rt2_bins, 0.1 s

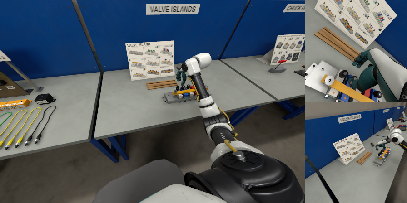R 544 -447 138, 0 0 -100, 99 -16 0, 37, tips 15 21 124, 24 72 125, 7 73 125, -10 40 66, -21 39 59. Base. Head -23 46. Camera 89 -33 571, 61 -27 -74, -39 -92 2

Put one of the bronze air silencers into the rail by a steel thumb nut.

0 128 128 128 128 128 128 158 128 128 128 128 128 128 128 128 128 128 128 128 128 128 128 127 119 129 128 128
